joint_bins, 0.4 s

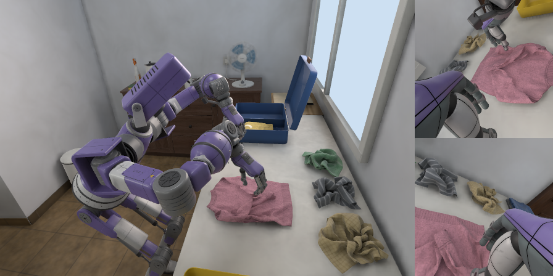R joints 133 29 -87 107 63 -102 98, 558 -74 106, -1 0 -100, 91 -42 -1, 40, tips 15 20 124, 21 74 125, 4 75 125, -12 75 121. L joints 148 61 -86 122 98 -78 29, 451 158 172, -12 8 -99, -81 57 14, 34, tips 15 -22 124, 21 -71 125, 4 -72 125, -12 -72 122. Torso joints 285. Base. Camera 589 -750 690, -23 84 -49, 97 22 -7

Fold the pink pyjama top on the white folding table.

125 89 105 78 128 128 165 106 128 128 128 128 128 128 128 128 128 128 128 128 129 128 129 128 129 127 128 92 128 128 128 128 128 128 128 128 128 128 128 128 126 128 128 128
